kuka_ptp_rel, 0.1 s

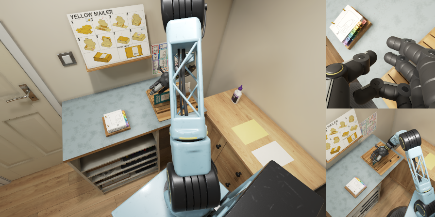R joints 33 41 -14 108 65 61 -22, 639 -285 185, 43 54 -72, 43 -82 -36, 12, tips 0 -19 176, 30 19 178, 0 16 178, -30 -25 119. Torso joints 618. Camera 0 154 906, 51 -41 -76, -63 -78 0

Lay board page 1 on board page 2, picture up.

PTP_REL {A1 0.74, A2 0.21, A3 -0.39, A4 -2.12, A5 -2.54, A6 0.91, A7 -2.12}
GRIP(12.3)
